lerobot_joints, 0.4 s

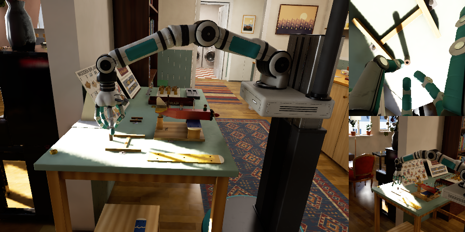R joints -12 65 48 0 67 12, 768 155 73, -1 0 -100, 100 0 -1, 28, tips 0 -22 147, 113 -37 129, 13 18 147, -13 18 147, -112 -36 130. Torso joints 709. Base. Camera 514 1087 455, -1 -94 -34, -100 0 4
{"j1.pos": -12.2, "j2.pos": 65.0, "j3.pos": 48.1, "j4.pos": 0.1, "j5.pos": 67.3, "j6.pos": 12.1, "grip.pos": 18, "thumb_x.pos": 0.0, "thumb_y.pos": -22.0, "thumb_z.pos": 146.9, "index_x.pos": 112.6, "index_y.pos": -36.5, "index_z.pos": 129.4, "middle_x.pos": 13.0, "middle_y.pos": 18.3, "middle_z.pos": 147.1, "ring_x.pos": -13.2, "ring_y.pos": 17.9, "ring_z.pos": 146.8, "little_x.pos": -111.7, "little_y.pos": -36.4, "little_z.pos": 130.3, "t1.pos": 709.1, "forward.pos": 0.0, "left.pos": 0.0, "turn_left.pos": 0.0}

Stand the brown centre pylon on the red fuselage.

{"j1.pos": -12.3, "j2.pos": 64.9, "j3.pos": 48.7, "j4.pos": -0.1, "j5.pos": 66.2, "j6.pos": 12.6, "grip.pos": 18, "thumb_x.pos": 0.0, "thumb_y.pos": -21.8, "thumb_z.pos": 146.8, "index_x.pos": 112.7, "index_y.pos": -36.5, "index_z.pos": 129.6, "middle_x.pos": 13.8, "middle_y.pos": 18.8, "middle_z.pos": 147.2, "ring_x.pos": -13.2, "ring_y.pos": 18.4, "ring_z.pos": 146.9, "little_x.pos": -113.5, "little_y.pos": -36.4, "little_z.pos": 128.4, "t1.pos": 709.1, "forward.pos": -0.1, "left.pos": 0.2, "turn_left.pos": 0.0}
